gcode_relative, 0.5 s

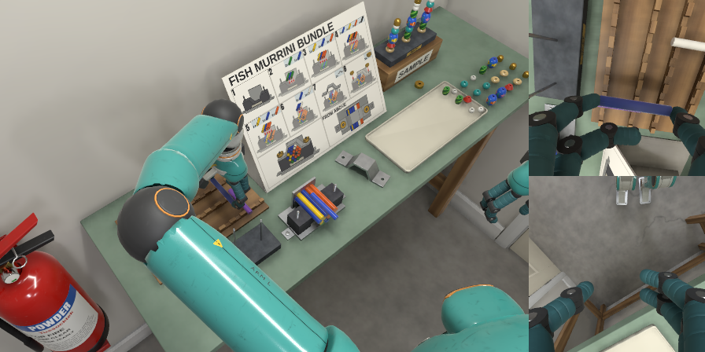R 362 -158 166, 0 0 -100, 0 100 0, 50, tips 0 -34 146, 12 33 147, -12 33 147. L 507 374 98, 0 0 -100, 77 63 0, 55, tips 0 67 146, 12 -25 147, -12 15 123. Base. Camera -33 358 933, 57 -6 -82, -11 -99 0

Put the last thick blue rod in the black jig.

T1 G91 G1 X0.0 Y0.0 Z0.0 A0.0 B0.0 C0.0 S50.1
T2 G91 G1 X-10.7 Y-107.4 Z15.4 A0.3 B-0.2 C0.1 S40.1
